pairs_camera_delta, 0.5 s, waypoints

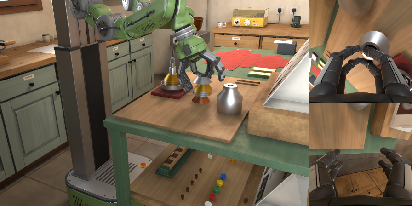R 159 -69 944, 41 89 22, 85 -28 -44, 97, tips 18 -57 146, 18 57 147, -18 56 147, -18 -56 147. L 215 -117 1230, 42 82 40, -89 45 1, 0, tips 19 8 146, 18 -7 146, -18 -5 146, -18 6 145. Base. Camera 481, -3 -93 -38

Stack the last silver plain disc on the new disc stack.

R: position x=+0 y=+1 z=-1 rotation rx=-0.1 ry=+0.0 rz=+0.0 grip=+1 thumb thumb_x=+0 thumb_y=+0 thumb_z=+0 index index_x=+0 index_y=+0 index_z=+0 middle middle_x=+0 middle_y=+0 middle_z=+0 ring ring_x=+0 ring_y=+0 ring_z=+0 | L: position x=+2 y=+8 z=+8 rotation rx=+0.5 ry=-1.0 rz=-0.9 thumb thumb_x=+0 thumb_y=-11 thumb_z=-5 index index_x=+0 index_y=+15 index_z=-7 middle middle_x=+0 middle_y=+15 middle_z=-8 ring ring_x=+0 ring_y=-14 ring_z=-7 | base forward=+0 left=+0 turn_left=+0.0
